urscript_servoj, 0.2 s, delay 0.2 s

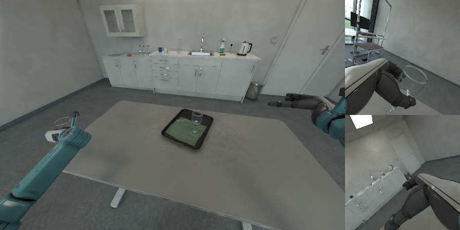R joints 43 37 -7 121 23 -68 105, 628 -281 355, 74 62 -27, 64 -77 0, 96, tips 15 -12 123, 21 106 124, 4 106 125. L joints 12 44 6 108 -23 -94 144, 468 624 163, 70 55 -46, 61 -79 0, 56, tips 15 -7 125, 21 -79 126, 4 -77 125. Torso joints 238. Camera 182 20 557, 79 18 -59, 22 -97 0
servoj([0.7499, 0.6520, -0.1232, 2.1075, 0.4018, -1.1798, 1.8279]) # right
rq_move(0) # right
set_thumb([0.015, -0.012, 0.123]) # right
set_index([0.021, 0.106, 0.124]) # right
set_middle([0.004, 0.106, 0.125]) # right
servoj([0.2049, 0.7595, 0.1090, 1.8913, -0.3988, -1.6355, 2.5206]) # left
rq_move(106) # left
set_thumb([0.015, -0.007, 0.125]) # left
set_index([0.021, -0.079, 0.126]) # left
set_middle([0.004, -0.077, 0.125]) # left
set_torso([0.238])

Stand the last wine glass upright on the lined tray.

servoj([0.7482, 0.6519, -0.1230, 2.1066, 0.4014, -1.1780, 1.8276]) # right
servoj([0.2491, 0.7387, -0.0271, 1.9774, -0.3799, -1.5647, 2.4725]) # left
rq_move(144) # left
set_thumb([0.018, -0.023, 0.124]) # left
set_index([0.021, -0.068, 0.124]) # left
set_middle([0.004, -0.072, 0.124]) # left
